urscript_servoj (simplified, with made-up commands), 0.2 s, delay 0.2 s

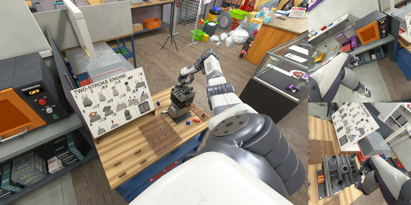R joints 34 52 23 35 60 -87 -84, 475 -683 243, 0 1 -100, 85 53 1, 3, tips 18 34 107, 19 59 109, 7 44 74, -10 40 66, -21 40 59. L joints -13 67 52 118 85 -95 16, 395 466 514, 0 -17 -98, -100 -1 0, 96, tips 15 12 123, 21 -106 124, 4 -106 125, -13 -107 122, -28 -104 102. Torso joints 905. Base. Head -44 47. Camera 107 -56 817, 49 -48 -73, -70 -72 0
right: servoj([0.6010, 0.9061, 0.3957, 0.6072, 1.0401, -1.5229, -1.4669])
right: rq_move(248)
right: set_thumb([0.018, 0.034, 0.107])
right: set_index([0.019, 0.059, 0.109])
right: set_middle([0.007, 0.044, 0.074])
right: set_ring([-0.010, 0.040, 0.066])
right: set_little([-0.021, 0.040, 0.059])
left: servoj([-0.2285, 1.1700, 0.9086, 2.0522, 1.4756, -1.6515, 0.2772])
left: rq_move(0)
left: set_thumb([0.015, 0.012, 0.123])
left: set_index([0.021, -0.106, 0.124])
left: set_middle([0.004, -0.106, 0.125])
left: set_ring([-0.013, -0.107, 0.122])
left: set_little([-0.028, -0.104, 0.102])
set_torso([0.905])
set_base([0.000, 0.000, 0.0000])
set_head([-0.7696, 0.8189])

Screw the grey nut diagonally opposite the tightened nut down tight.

right: servoj([0.2668, 0.7629, 0.6185, 1.1147, 0.8493, -1.3202, -0.7432])
right: rq_move(255)
right: set_thumb([0.023, 0.063, 0.084])
right: set_index([0.025, 0.031, 0.084])
right: set_middle([0.007, 0.044, 0.071])
right: set_ring([-0.010, 0.040, 0.063])
right: set_little([-0.021, 0.040, 0.056])
left: servoj([-0.2286, 1.1681, 0.9104, 2.0495, 1.4757, -1.6527, 0.2734])
set_base([0.000, 0.000, 0.0001])
